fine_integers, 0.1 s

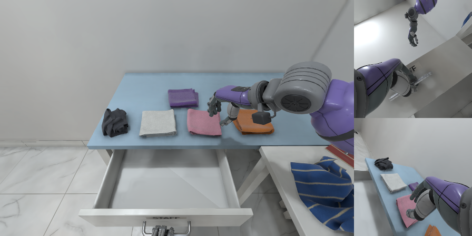R 516 -125 971, 17 11 -98, 80 56 20, 27, tips 15 26 124, 21 67 125, 4 68 125, -13 68 122. L 276 28 718, 80 -18 -57, -56 12 -82, 0, tips 15 -42 123, 24 -52 124, 4 -46 122, -13 -48 121. Base. Head 0 43. Camera 182 0 1281, 73 0 -68, 0 -100 0
51600,-12470,97111,14058,26832,2729,2653,1504,2595,12410,2108,6727,12507,393,6768,12487,-1279,6785,12198,27596,2776,71760,-14779,18465,-9717,0,1460,-4212,12324,2426,-5178,12433,406,-4550,12246,-1257,-4764,12142,0,0,0,-10,7510

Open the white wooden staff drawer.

51500,-12483,97188,14054,26823,2736,2623,1489,2534,12398,2113,6694,12477,396,6755,12484,-1277,6791,12195,26697,2670,72265,-14723,18482,-9771,49,1410,-6857,10946,1926,-3777,11733,460,-4185,12027,-1257,-4757,12142,13,-2,0,-15,7512
